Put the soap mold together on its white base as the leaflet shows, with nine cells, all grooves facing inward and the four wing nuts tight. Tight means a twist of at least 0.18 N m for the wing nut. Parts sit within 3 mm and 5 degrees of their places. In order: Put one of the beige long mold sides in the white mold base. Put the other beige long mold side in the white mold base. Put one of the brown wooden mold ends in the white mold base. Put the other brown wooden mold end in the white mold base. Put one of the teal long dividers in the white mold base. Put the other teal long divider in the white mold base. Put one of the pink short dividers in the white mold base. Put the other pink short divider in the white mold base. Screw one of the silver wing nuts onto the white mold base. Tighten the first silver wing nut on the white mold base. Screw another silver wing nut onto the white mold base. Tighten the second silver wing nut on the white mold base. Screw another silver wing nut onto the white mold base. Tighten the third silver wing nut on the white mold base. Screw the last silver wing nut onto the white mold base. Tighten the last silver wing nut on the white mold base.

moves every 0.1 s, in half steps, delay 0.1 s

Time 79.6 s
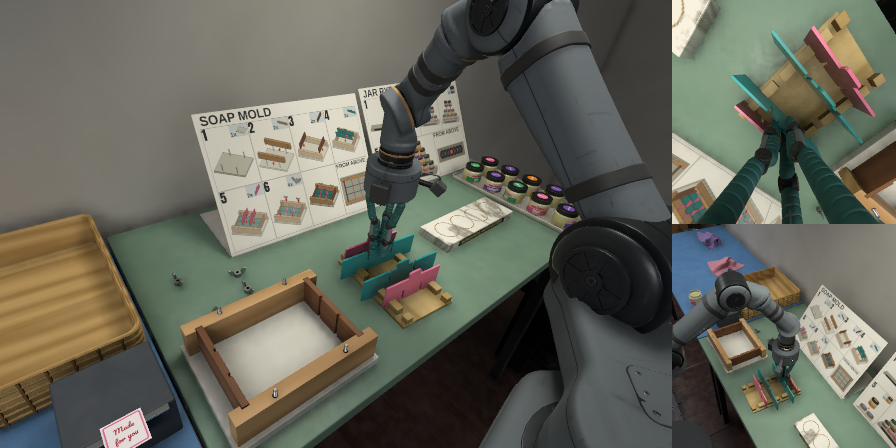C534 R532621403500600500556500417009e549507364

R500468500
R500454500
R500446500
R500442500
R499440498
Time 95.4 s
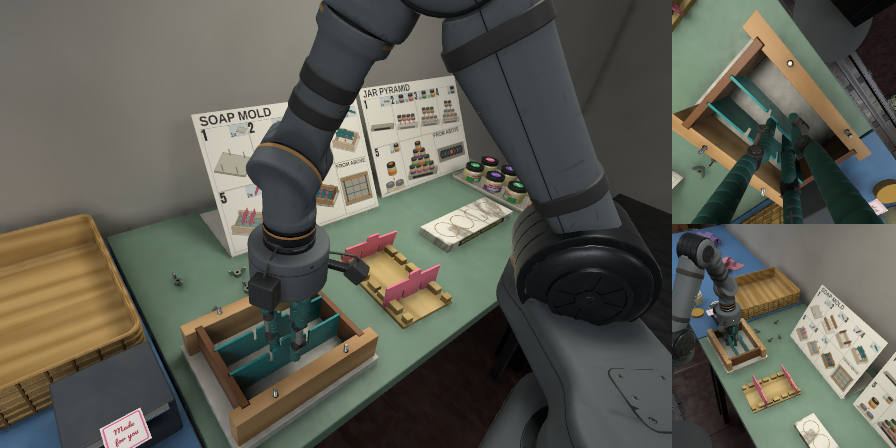C534 R491619339500600500562500421024e520495329

hold
hold
R500486500
R500470500
R500456500
R504450502
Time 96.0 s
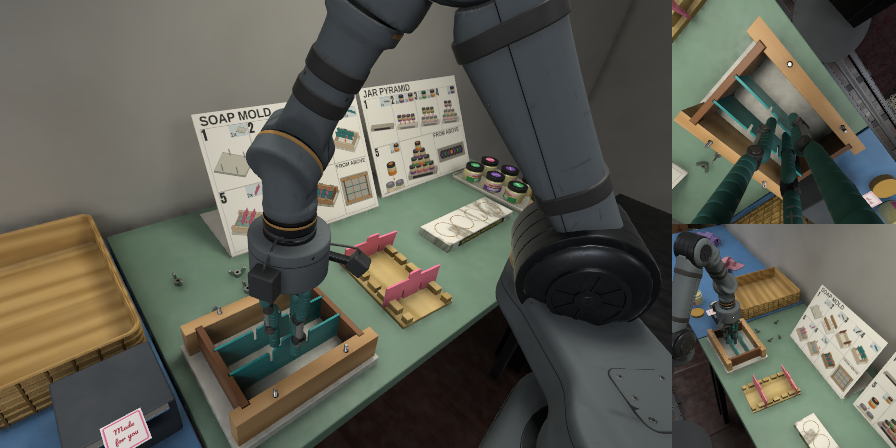C534 R491615339500600500562500421024e522493328

R516446513
R534450527500502500500
R556468545
R573490559499504498500
R581500566
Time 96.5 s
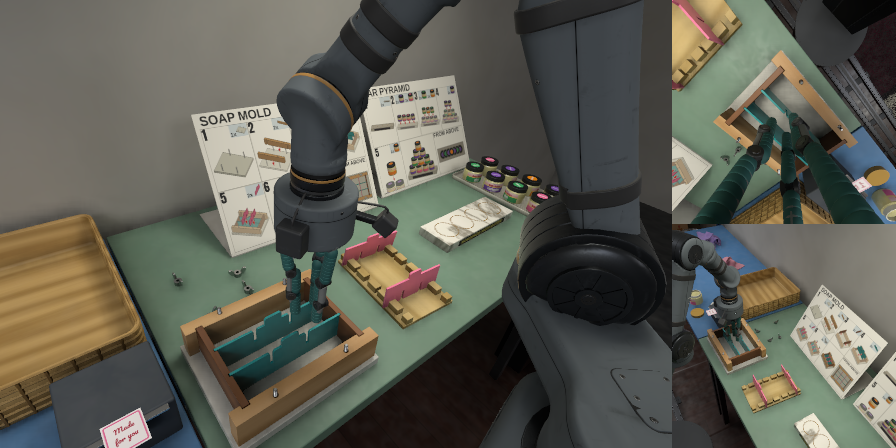C534 R500603346499600500561501421024e535487327

R580502564502504499500
R581500563
R581500563502502499500
R580500564500504500500
R580500564
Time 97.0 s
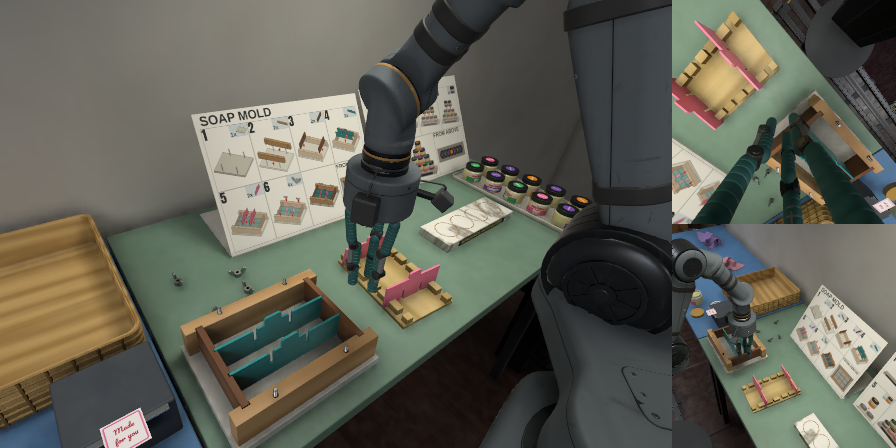C534 R524604365499600500558500419024e552487335

R580500564502504499500
R578502563e547512527
R576508560
R568514553502502499500
R542524533
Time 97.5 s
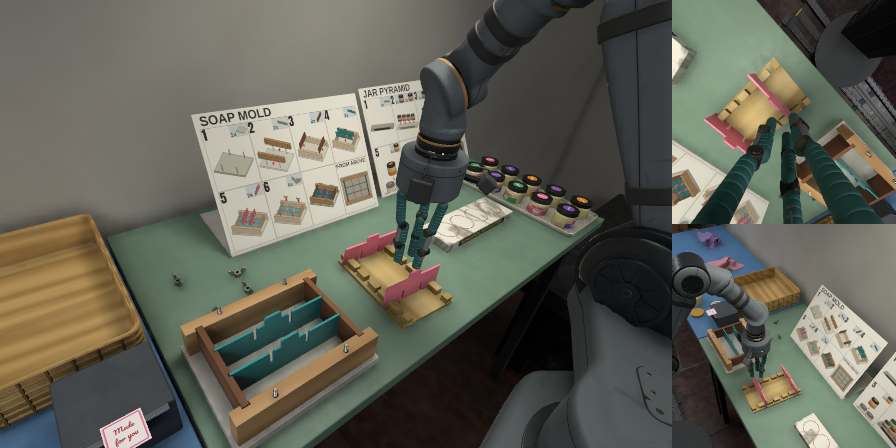C534 R543605379499600500557500418024e561489341

R512528511
R500522500
R499512498
R500506500
hold
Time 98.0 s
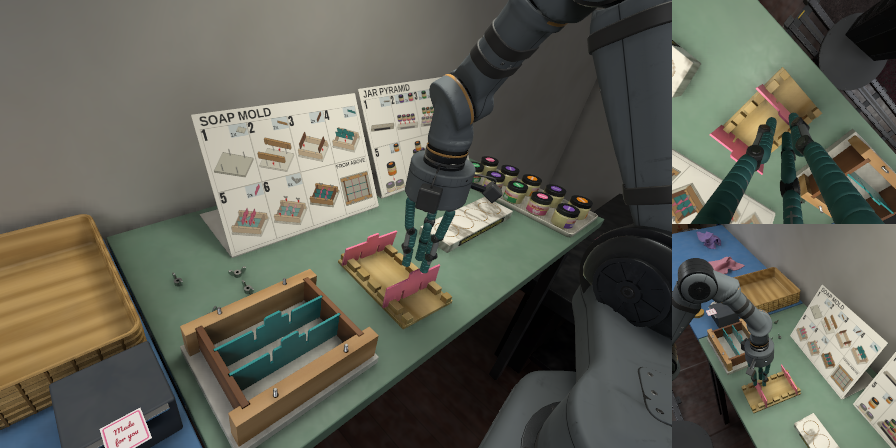C534 R546610382500600500556500417024e563492346

hold
hold
hold
R500510500
R500520500
R500530500
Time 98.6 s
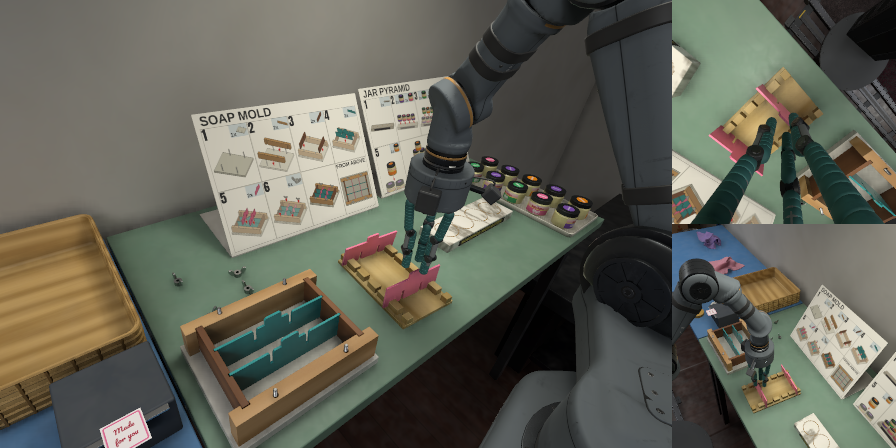C534 R546612382500600500556500417024e562493347

R498536501
R500536500
R500528500
R500516500
hold
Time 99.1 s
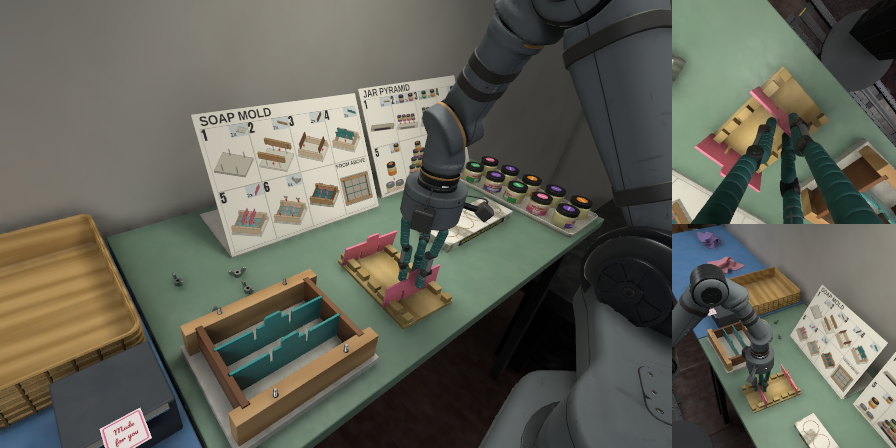C534 R546620382500600500556500417024e560497352

hold
R502498499500500500476
hold
R500500500
hold
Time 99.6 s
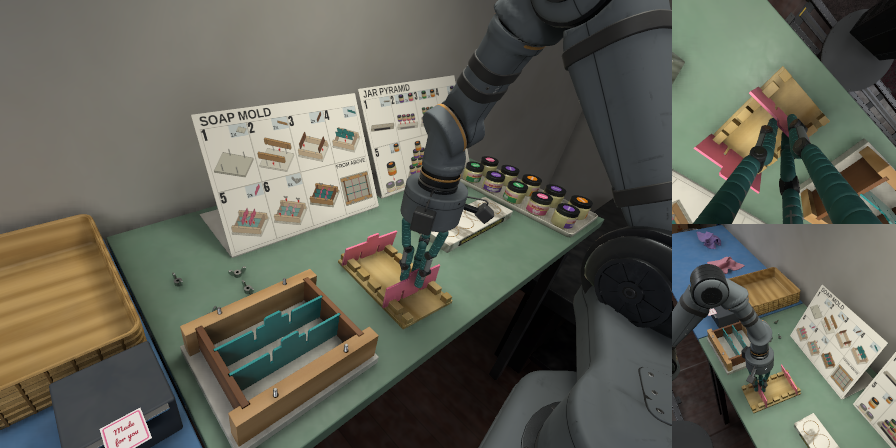C534 R546620382500600500556500417014e560497352

hold
hold
hold
hold
hold
